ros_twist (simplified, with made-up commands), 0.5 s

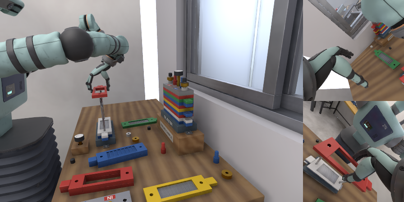R 421 8 1015, 0 0 -100, -100 0 0, 54, tips 13 7 105, 20 73 105, 5 73 105. L 496 169 1126, 0 0 -100, -100 0 0, 81, tips 13 10 103, 18 -89 104, 3 -90 105. Base. Camera 450 -800 1180, 23 93 -28, 97 -25 -5

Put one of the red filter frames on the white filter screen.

right_twist: {linear: {x: 0.000, y: 0.001, z: -0.020}, angular: {x: 0.00, y: 0.00, z: 0.00}}
right_gripper: {position: 0.037}
right_thumb: {thumb_x: 0.004, thumb_y: 0.041, thumb_z: -0.011}
right_index: {index_x: -0.002, index_y: -0.022, index_z: -0.002}
right_middle: {middle_x: 0.000, middle_y: -0.022, middle_z: -0.005}
left_twist: {linear: {x: 0.000, y: 0.000, z: 0.000}, angular: {x: 0.00, y: 0.00, z: 0.00}}
left_gripper: {position: 0.081}
left_thumb: {thumb_x: 0.000, thumb_y: 0.000, thumb_z: 0.000}
left_index: {index_x: 0.000, index_y: 0.000, index_z: 0.000}
left_middle: {middle_x: 0.000, middle_y: 0.000, middle_z: 0.000}
cmd_vel: {linear: {x: 0.000, y: 0.000}, angular: {z: 0.000}}
